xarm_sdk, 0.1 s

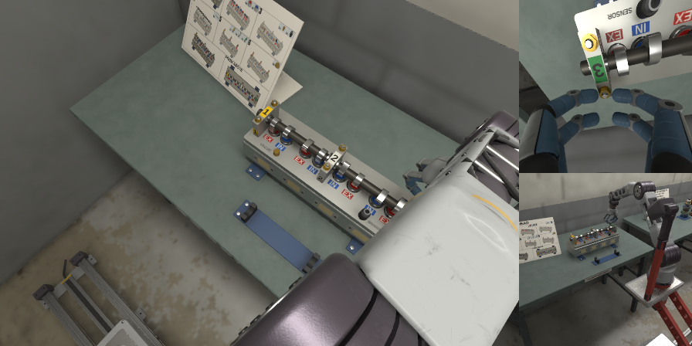R 951 -123 1059, 20 -4 -98, 20 98 0, 17, tips 19 -16 131, 18 17 131, -18 16 130, -18 -17 130. Base. Camera 558 0 1639, 31 29 -91, 65 -76 -1
arm.set_servo_cartesian([950.6, -122.9, 1059.2, -179.9, 11.5, 168.2])
arm.set_gripper_position(112)
arm.move_thumb(18.8, -16.0, 130.7)
arm.move_index(18.4, 16.6, 130.7)
arm.move_middle(-18.4, 16.5, 130.5)
arm.move_ring(-18.4, -16.6, 130.4)
base.move(0.0, 0.0, 0.0)

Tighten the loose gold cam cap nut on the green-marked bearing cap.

arm.set_servo_cartesian([950.8, -114.7, 1057.2, -179.9, 11.5, 194.7])
arm.set_gripper_position(65)
arm.move_thumb(18.8, -13.0, 130.7)
arm.move_index(18.4, 11.6, 130.7)
arm.move_middle(-18.4, 11.5, 130.5)
arm.move_ring(-18.4, -11.6, 130.4)
base.move(0.0, 0.3, 0.0)
